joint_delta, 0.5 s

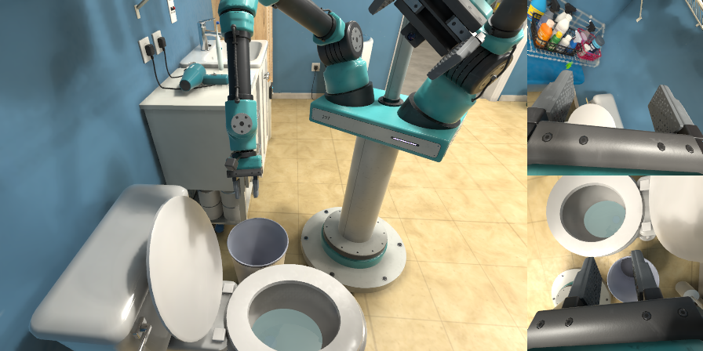R joints -2 53 105 42 2 99, 616 -144 345, 35 35 -87, 62 -78 -7, 40. L joints -18 16 114 33 -33 172, 652 189 799, 98 -7 -18, 5 -80 60, 94. Camera 1040 284 868, -60 -52 -61, -64 77 -2

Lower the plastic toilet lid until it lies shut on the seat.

R569455404430627578500 L500500500501500499500
